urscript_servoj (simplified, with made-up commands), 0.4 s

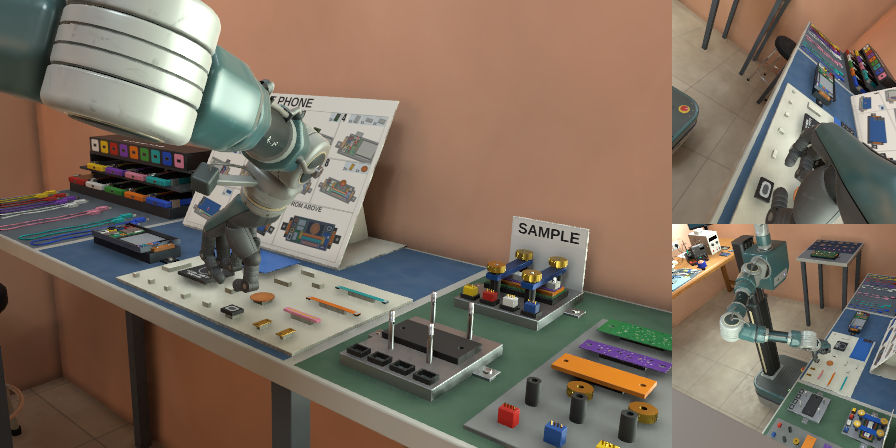R joints 65 70 -85 100 115 -56 -71, 449 -237 39, 0 0 -100, 7 100 0, 15, tips 17 26 106, 17 68 108, 7 44 74, -10 41 66, -22 40 59. Torso joints 685. Base. Camera -48 -876 332, 72 65 -25, 68 -74 1
servoj([1.1374, 1.2271, -1.4846, 1.7423, 2.0020, -0.9732, -1.2430])
rq_move(215)
set_thumb([0.017, 0.026, 0.106])
set_index([0.017, 0.068, 0.108])
set_middle([0.007, 0.044, 0.074])
set_ring([-0.010, 0.041, 0.066])
set_little([-0.022, 0.040, 0.059])
set_torso([0.685])
set_base([0.000, 0.000, 0.0000])

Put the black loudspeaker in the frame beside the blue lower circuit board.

servoj([1.1180, 1.2241, -1.4759, 1.6981, 2.0365, -1.0293, -1.3669])
rq_move(216)
set_thumb([0.017, 0.026, 0.107])
set_little([-0.021, 0.040, 0.059])
set_base([0.000, 0.000, 0.0001])
